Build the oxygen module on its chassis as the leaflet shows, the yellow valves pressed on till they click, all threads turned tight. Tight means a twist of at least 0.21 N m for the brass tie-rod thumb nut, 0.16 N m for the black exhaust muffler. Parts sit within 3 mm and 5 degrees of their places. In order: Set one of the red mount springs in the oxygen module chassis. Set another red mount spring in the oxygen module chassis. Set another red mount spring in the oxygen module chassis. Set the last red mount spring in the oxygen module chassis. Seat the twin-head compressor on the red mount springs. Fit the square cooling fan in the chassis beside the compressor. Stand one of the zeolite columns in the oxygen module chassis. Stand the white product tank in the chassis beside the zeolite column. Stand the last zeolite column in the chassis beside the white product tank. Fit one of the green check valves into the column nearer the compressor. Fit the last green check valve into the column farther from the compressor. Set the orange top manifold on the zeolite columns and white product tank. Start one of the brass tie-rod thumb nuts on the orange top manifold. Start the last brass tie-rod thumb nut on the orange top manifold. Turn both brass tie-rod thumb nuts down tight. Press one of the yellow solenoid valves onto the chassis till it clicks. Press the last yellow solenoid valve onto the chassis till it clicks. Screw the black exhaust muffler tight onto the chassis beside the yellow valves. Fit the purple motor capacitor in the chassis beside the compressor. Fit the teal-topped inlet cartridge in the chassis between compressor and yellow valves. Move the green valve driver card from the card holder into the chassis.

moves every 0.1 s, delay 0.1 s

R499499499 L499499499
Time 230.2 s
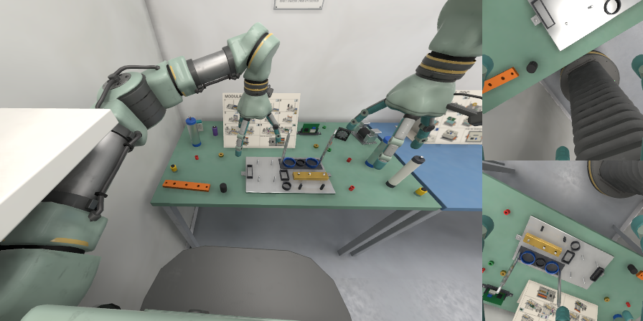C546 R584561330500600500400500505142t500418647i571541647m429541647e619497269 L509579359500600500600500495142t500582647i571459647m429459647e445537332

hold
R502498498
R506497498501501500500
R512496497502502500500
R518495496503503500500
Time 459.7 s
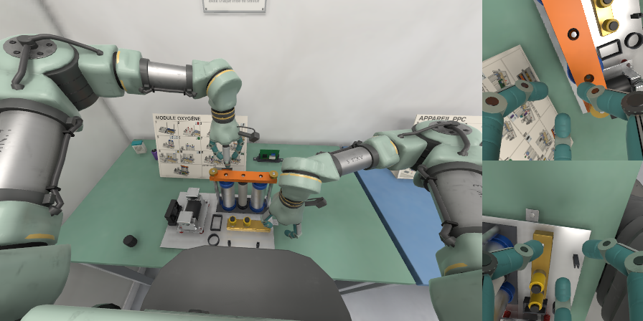C546 R525623305500600500467500406046t500469646i527516647m473516647e592552319 L488595354501600499508499400034t500525647i522487647m478488646e424524326

R438490484500471500500 L495532547
R437490491500471500500 L495537542
R436490499500471500500 L497542531
R437491504500471500500 L498541519
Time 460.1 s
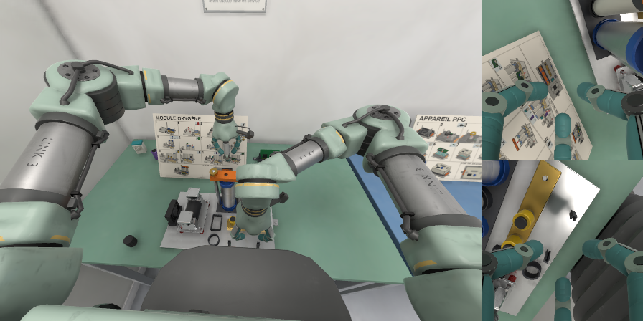C546 R501619301501600500505500400046t500469646i527516647m473516647e564549326 L486609370500600499508499400034t500525647i522487647m478488646e430534330

R441491508500472500500 L500528508
R448492508500475501500 L500512502
R467494505500484501500
R486497501
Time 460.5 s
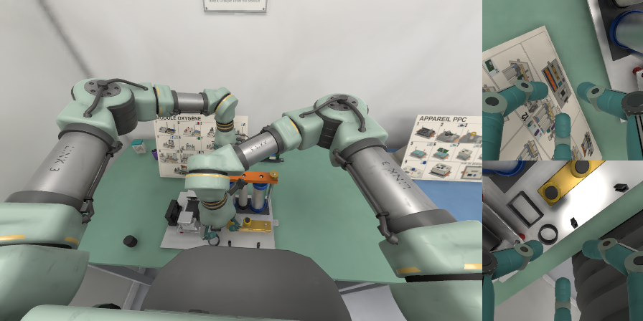C546 R482617304501600500536500407046t500469646i527516647m473516647e546544326 L486617373501600500508500400034t500525647i522487647m478488646e432539331

hold
hold
hold
hold
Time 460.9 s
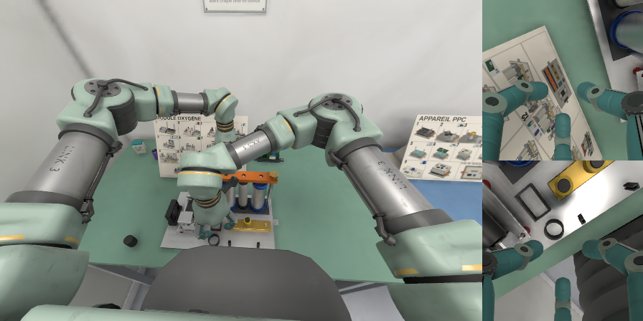C546 R481617304500600500537500407046t500469646i527516647m473516647e545544326 L486617373500600500508500400034t500525647i522487647m478488646e432539331

hold
R501499498 L501497498
R502499498
hold
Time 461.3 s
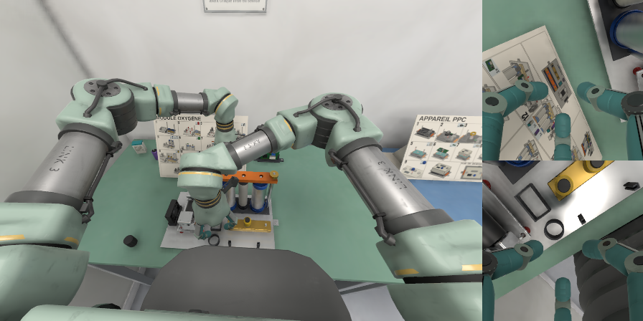C546 R481617304500600500537500407046t500469646i527516647m473516647e546544326 L486616373501600500508500400034t500525647i522487647m478488646e432539331

R502499499
hold
hold
hold
B500503503
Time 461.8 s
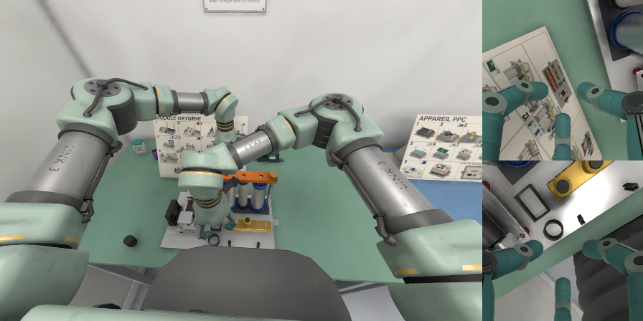C546 R481617304500600500537500407046t500469646i527516647m473516647e546544326 L486616373501600500508500400034t500525647i522487647m478488646e432539331

B498513513
B496527526
B494539538
B493547547
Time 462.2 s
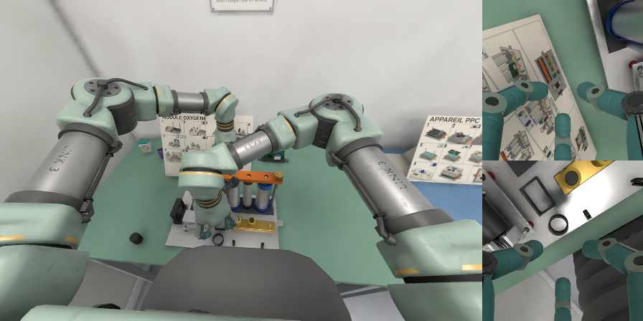C546 R480617304499600500537501407046t500469646i527516647m473516647e537544327 L485616373499600500508500400034t500525647i522487647m478488646e423539329

B492551551
B492551550
B492545545
B494536536
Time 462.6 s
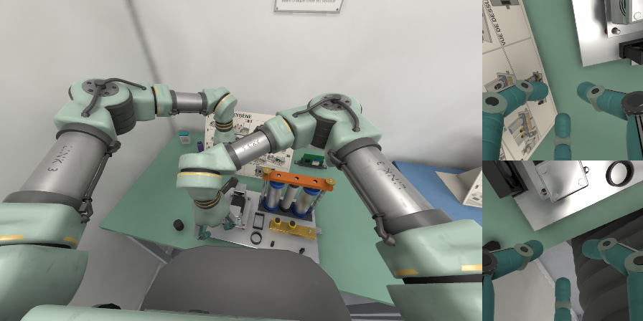C546 R482617304501600500537500407046t500469646i527516647m473516647e544544326 L487616373501600500508500400034t500525647i522487647m478488646e430539329

B496523524
B499509510
hold
hold
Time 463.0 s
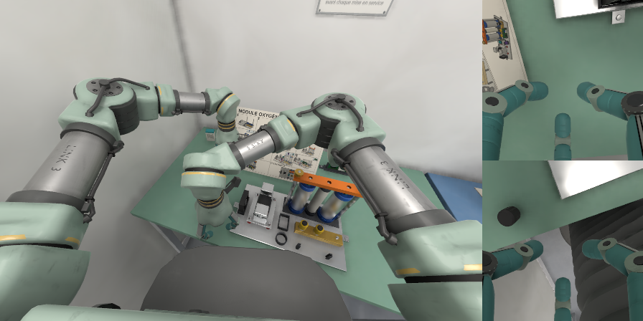C546 R483617304500600500537500407046t500469646i527516647m473516647e550544327 L489616373501600500508500400034t500525647i522487647m478488646e436539332

hold
hold
hold
hold
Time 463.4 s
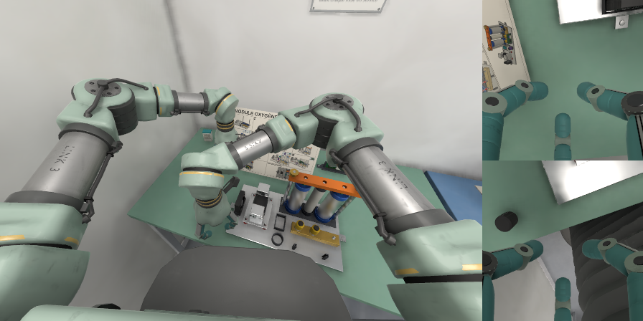C546 R481617304500600500537500407046t500469646i527516647m473516647e545544326 L486616373500600500508500400034t500525647i522487647m478488646e431539331

hold
hold
hold
R495506506500492500500 L492494501500496500500
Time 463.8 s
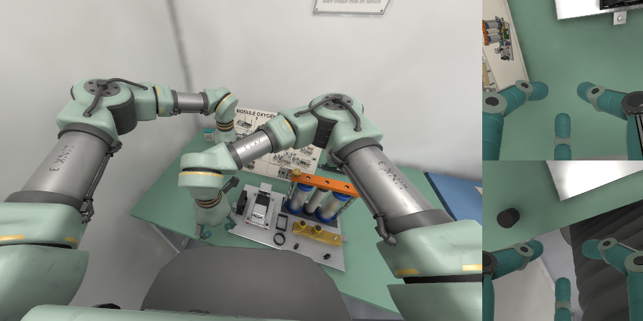C546 R482617304500600500537500407046t500469646i527516647m473516647e546544327 L487616373501600500508500400034t500525647i522487647m478488646e432539331

R486514513500483500500 L479489503500492500500
R477522521500473500500 L465483506500488500500
R472526526500468500500 L457481507500486501500
R471528529500465500500 L455480508500484501500
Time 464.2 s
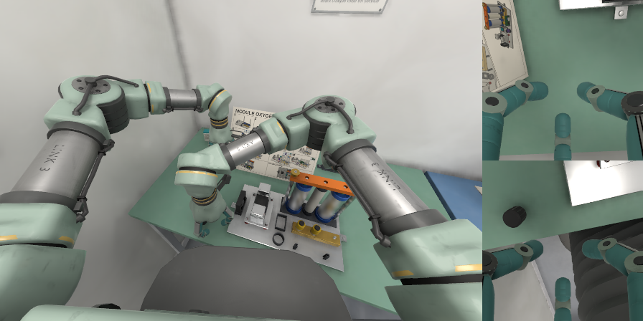C546 R476623310500600500558500418046t500469646i527516647m473516647e540547326 L478612375500600500519500402034t500525647i522487647m478488646e424536329

R473527529501466501500 L460481508500485501500
R477524525501470501500 L475487504500490500500
R482519519501476501500
R490510511500485501500 L500497498
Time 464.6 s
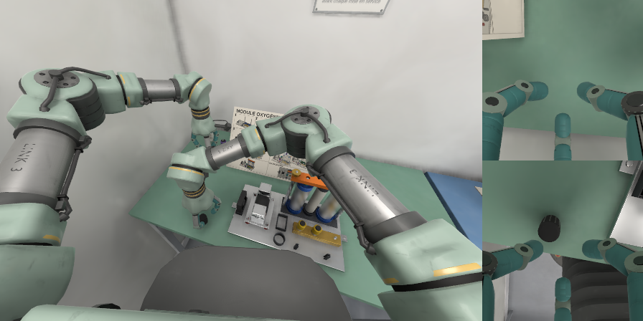C546 R466633321500600500586500449046t500469646i527516647m473516647e531551324 L465607378500600500534500406034t500525647i522487647m478488646e418533326

hold
hold
L501499499
hold
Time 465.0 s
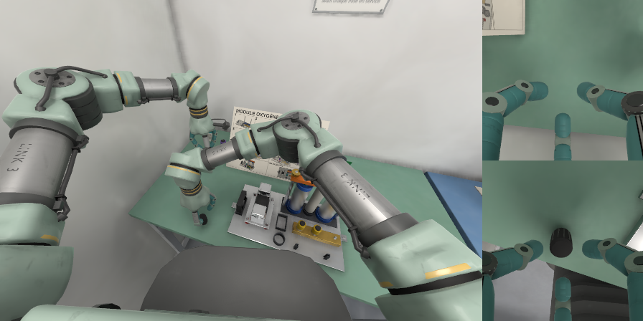C546 R464635323500600500590500457046t500469646i527516647m473516647e530552324 L465607378500600500534500406034t500525647i522487647m478488646e418533326

hold
hold
R500505498501500500500 L509493500t500508500i507496500m493496500
R499511497 L518486503
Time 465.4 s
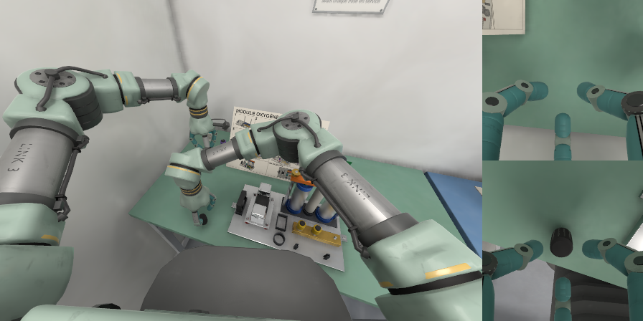C546 R464635323500600500590500457046t500469646i527516647m473516647e530553324 L465607378500600500534500406035t500526647i522487647m478488646e419533327

R500520497 L528477506
R501523499t500504500i496498500m504497500 L533472508i502499500
R501520499i496497500m505497500 L538468510
R501513499t500505500i496497500 L541467510
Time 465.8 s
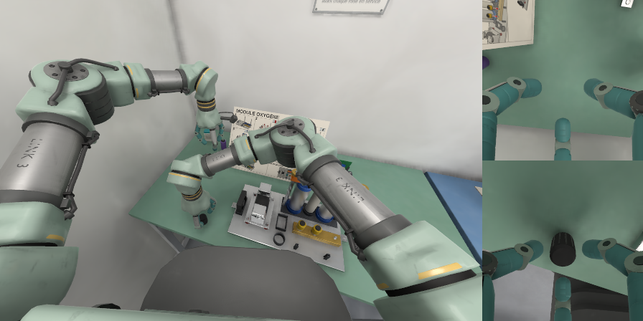C546 R463643322500600500590500457042t500471646i525515647m475515647e529558323 L475599381500600500534500406050t500533647i528483647m472484647e430529329

Rt500505500i496497500m505497500 L540468510
R501501499t500504500i496498500m505497500 L535471508500500500500
Rt500504500i495498500m505497500 L522481504
Rt500504500i495498500m505497500
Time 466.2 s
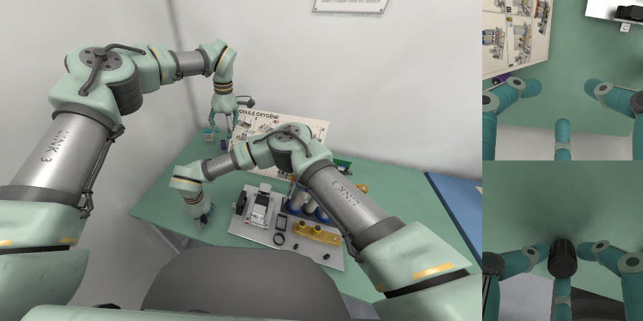C546 R463645322500600500590500457030t500477646i521512647m481511647e528559323 L488588385500600500534500406050t500533647i528483647m472484647e446525329

Rt500505500i495497500m505497500
Rt500503499i496497498m505497498
Rt500508496i489493494m512493493 L500499498
R501497499t500514493i482490489m519489488
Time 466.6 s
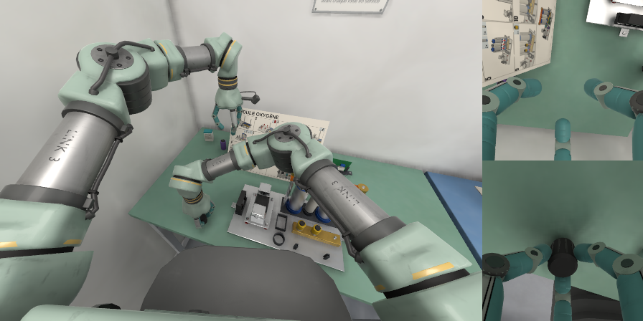C546 R463645322500600500590500457026t500478647i519510647m483510648e528559323 L489587385500600500534500406050t500533647i528483647m471484647e446525329

R502488499500501500500t500515493i481490489m519489488
R504477499500503500500
R510465500500507500500
R516458500500511500500m518489489
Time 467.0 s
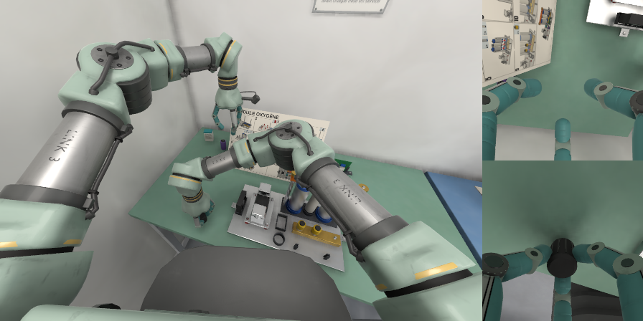C546 R464640322500600500589500455024t500479646i518510646m484509646e530555324 L490587385500600500534500406050t500533647i528483647m471484647e446525329

R523453500500514500500
R529452501500515500500
R533451502500515499500
R534452502500515500500
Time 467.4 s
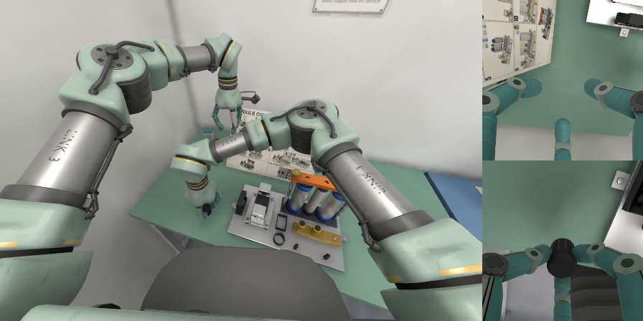C546 R472623323500600501580501440024t500479646i518510646m484509646e541542326 L490587385500600500534500406050t500533647i528483647m471484647e446525329

R531456501500514500500
R528462500499512500500
R518475500499508499500
hold
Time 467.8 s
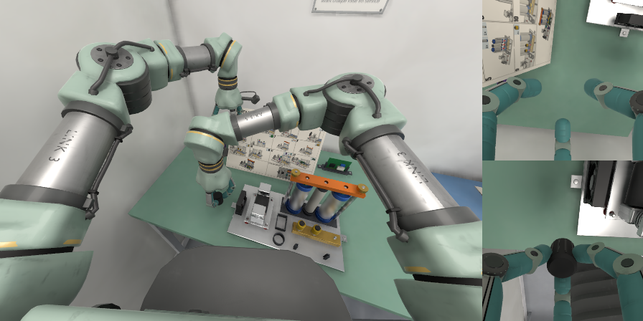C546 R483608324500600500568501427024t500479646i518510646m484509646e552532325 L489587385500600500534500406050t500533647i528483647m471484647e446525329

hold
hold
hold
hold
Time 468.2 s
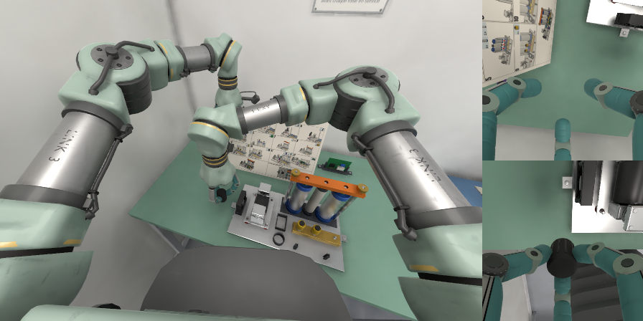C546 R484607324500600500567500426024t500479646i518510646m484509646e552532325 L489587385500600500534500406050t500533647i528483647m471484647e446525329

hold
hold
L500499497
hold
hold
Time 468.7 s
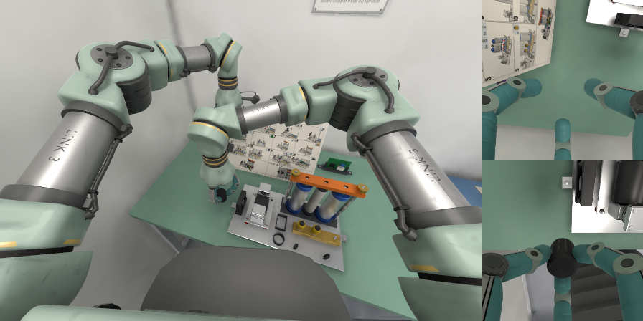C546 R484607324501600500567500426024t500479646i518510646m484509646e552532325 L489587385500600500534500406050t500533647i528483647m471484647e446525329

hold
B500501496
B500504482
B499507464
B499509448
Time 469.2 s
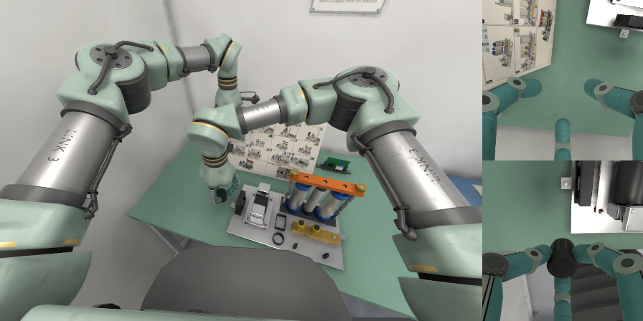C546 R484607324501600500567500426024t500479646i518510646m484509646e553532324 L489587385500600500534500406050t500533647i528483647m471484647e447525330

B499510440
B500511440
B500510447
B500507460
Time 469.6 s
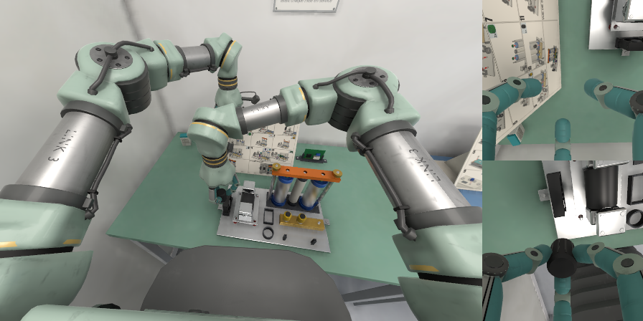C546 R484607324500600500567500426024t500479646i518510646m484509646e553532324 L489587385500600500534500406050t500533647i528483647m471484647e447525330

B499503478
B499502488
Rt500515493i482491491m518489490 B499503481
B498506464
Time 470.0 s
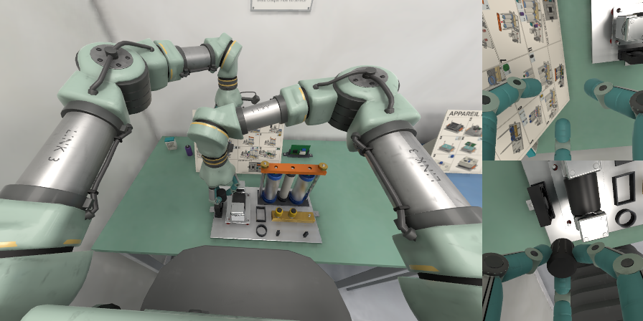C546 R484607324500600500567500426024t500479646i518510646m484509646e553532324 L489587385500600500534500406050t500533647i528483647m471484647e447525329

B497508449
B497510441
B497510440
B497509446
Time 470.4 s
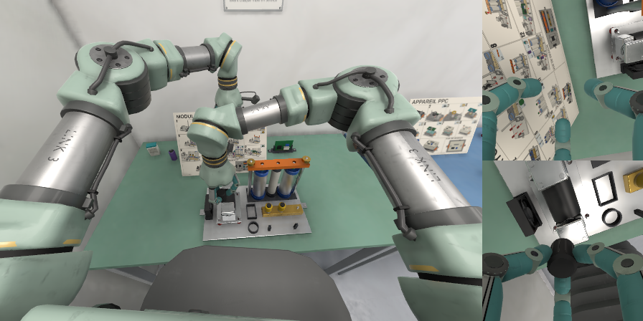C546 R484607324500600500567500426024t500479646i518510646m483509647e554532323 L489587385500600500534500406050t500533647i528483647m471484647e447525330

B497506459
B498503477
B499502488
B498502483
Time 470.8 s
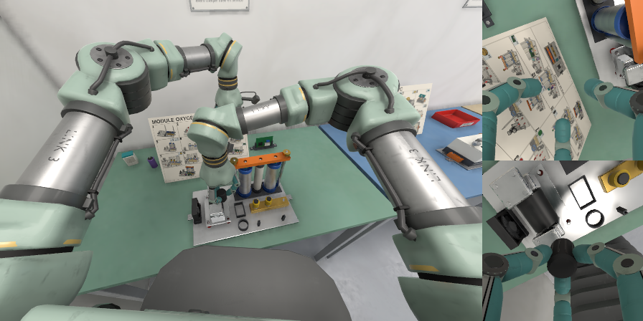C546 R484607324500600500567500426024t500479646i518510646m483509647e552532325 L489587385500600500534500406050t500533647i528483647m471484647e446525329

B496505466
B494507450
B493508441
B493508440
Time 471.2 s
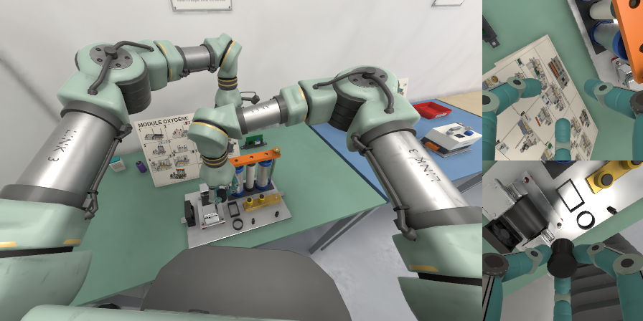C546 R484607324501600500567499426024t500479646i518510646m483509647e554532323 L489587385500600500534500406050t500533647i528483647m471484647e448525329

B494508446
B496506459
B498503477
B499501488
